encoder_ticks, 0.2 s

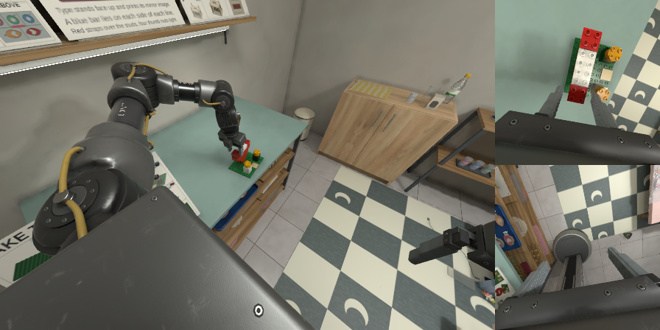R joints 125 30 -86 139 -78 36 -156, 347 -154 349, 0 0 -100, 0 -100 0, 110. L joints 101 62 -113 103 -69 -8 -39, 517 480 116, 20 4 -98, 19 -98 0, 52. Torso joints 747. Base. Head 40 47. Camera 112 75 644, 52 43 -74, 64 -77 1
3474,2393,1068,3629,1155,2453,270,110,3197,2748,757,3221,1268,1955,1608,52,747,0,0,2048,2503,2582

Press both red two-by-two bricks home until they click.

3473,2394,1068,3630,1155,2453,269,110,3184,2750,757,3217,1283,1948,1601,52,748,0,0,2048,2503,2582
